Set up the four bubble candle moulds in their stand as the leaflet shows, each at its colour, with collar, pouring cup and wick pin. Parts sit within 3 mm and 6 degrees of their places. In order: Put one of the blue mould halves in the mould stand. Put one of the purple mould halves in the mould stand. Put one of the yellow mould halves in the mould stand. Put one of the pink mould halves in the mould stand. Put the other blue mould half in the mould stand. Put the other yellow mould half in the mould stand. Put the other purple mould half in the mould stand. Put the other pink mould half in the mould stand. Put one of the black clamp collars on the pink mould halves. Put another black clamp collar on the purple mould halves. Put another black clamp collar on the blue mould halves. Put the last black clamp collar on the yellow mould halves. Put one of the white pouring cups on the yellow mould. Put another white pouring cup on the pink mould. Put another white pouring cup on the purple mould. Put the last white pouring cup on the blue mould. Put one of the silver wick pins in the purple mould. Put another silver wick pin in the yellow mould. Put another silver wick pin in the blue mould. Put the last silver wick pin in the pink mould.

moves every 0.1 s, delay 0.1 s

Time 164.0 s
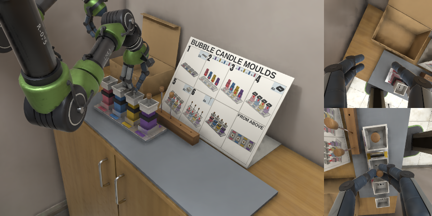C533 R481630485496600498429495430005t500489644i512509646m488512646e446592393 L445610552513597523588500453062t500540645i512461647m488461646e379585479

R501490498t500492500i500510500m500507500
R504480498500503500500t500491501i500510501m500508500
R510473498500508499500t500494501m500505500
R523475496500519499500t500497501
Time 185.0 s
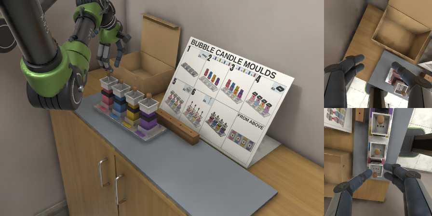C533 R462619500500600500443500418024t500479645i512520646m488520647e443588405 L445610552513597523588499453062t500540645i512461647m488461646e379585479

R545484429508517498500
R546485427508517498500t500500501
R546485428508517497500
R546485428508517497500
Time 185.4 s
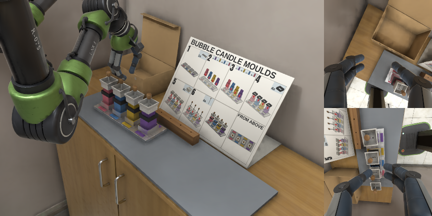C533 R477614477502599510429509430024t500479645i512520646m488520647e443594384 L445610552513597523588500453062t500540645i512461647m488461646e379585479

R545485428507517496500
R544485430507517496500
R539487437506515496500
R533489446505513496500
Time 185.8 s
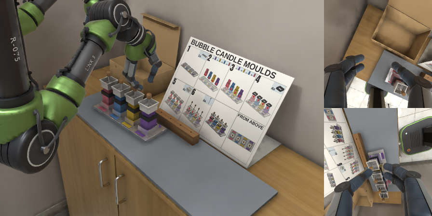C533 R492609453509598518417517447024t500479646i512520646m488520647e437594366 L445610552513597523588500453062t500540645i512461647m488461646e379585479

R523492462503509496500
R514495477
R506498490500503498500
R502500496
